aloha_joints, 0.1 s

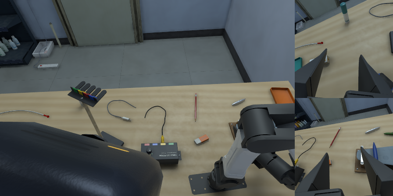R joints -104 -1 145 83 32 45, 195 -422 133, 92 17 -36, 15 -98 -10, 74. L joints -53 -47 161 34 39 99, 282 327 118, 82 -21 -53, -47 -78 -42, 75. Camera -151 -69 759, 65 -2 -76, -11 -99 -6
[-0.921, -0.826, 2.816, 0.600, 0.673, 1.721, 1.00, -1.814, -0.013, 2.533, 1.441, 0.560, 0.778, 0.99]

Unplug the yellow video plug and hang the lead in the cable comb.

[-0.921, -0.826, 2.816, 0.600, 0.673, 1.721, 1.00, -1.756, -0.072, 2.531, 1.441, 0.561, 0.762, 0.47]
